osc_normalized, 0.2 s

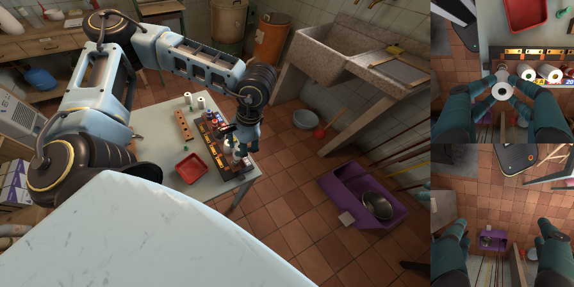R 388 -322 255, 0 0 -100, 38 93 0, 112, tips 19 -66 131, 19 66 131, -19 66 131, -19 -66 131. L 354 113 146, 0 -1 -100, 50 86 -1, 16, tips 19 16 130, 19 -16 130, -19 -16 130, -19 16 130. Base. Head 35 57. Camera 111 39 541, 44 31 -84, 57 -82 0

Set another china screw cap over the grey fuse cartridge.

[0.000, 0.000, 0.000, 0.000, 0.000, 0.000, -1.00, 0.000, 0.000, 0.000, 0.000, 0.000, 0.000, 0.000, 0.000, 0.000, 0.000, 0.000, 0.000, -0.002, -0.003, -0.023, 0.009, -0.009, 0.001, 0.98, 0.000, 0.000, 0.000, 0.000, 0.000, 0.000, 0.000, 0.000, 0.000, 0.000, 0.000, 0.000, 0.000, 0.000, 0.000, 0.000, 0.000]
